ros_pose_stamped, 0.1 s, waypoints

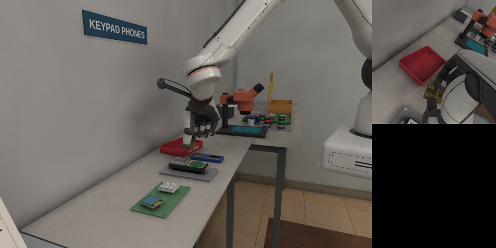R 571 259 815, 18 9 -98, 43 -90 0, 16, tips 24 39 155, 25 91 157, 10 62 91, -14 59 81, -31 59 73. Base. Camera 54 887 1070, 63 -75 -21, -77 -64 -2
pose: {position: {x: 0.5706, y: 0.2586, z: 0.8147}, orientation: {x: -0.971, y: -0.217, z: -0.099, w: 0.024}}
gripper: {position: 0.0164}
thumb: {thumb_x: 0.0238, thumb_y: 0.0385, thumb_z: 0.1547}
index: {index_x: 0.0245, index_y: 0.0910, index_z: 0.1565}
middle: {middle_x: 0.0095, middle_y: 0.0615, middle_z: 0.0907}
ring: {ring_x: -0.0139, ring_y: 0.0587, ring_z: 0.0806}
little: {little_x: -0.0309, little_y: 0.0590, little_z: 0.0730}
base: {forward: 0.0000, left: 0.0000, turn_left: 0.000}

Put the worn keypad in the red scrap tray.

pose: {position: {x: 0.6131, y: 0.2321, z: 0.8149}, orientation: {x: -0.965, y: -0.248, z: -0.082, w: 0.018}}
gripper: {position: 0.0015}
thumb: {thumb_x: 0.0242, thumb_y: 0.0458, thumb_z: 0.1522}
index: {index_x: 0.0254, index_y: 0.0836, index_z: 0.1533}
middle: {middle_x: 0.0095, middle_y: 0.0635, middle_z: 0.0887}
ring: {ring_x: -0.0141, ring_y: 0.0599, ring_z: 0.0803}
little: {little_x: -0.0303, little_y: 0.0589, little_z: 0.0730}
base: {forward: -0.0005, left: -0.0001, turn_left: 0.000}
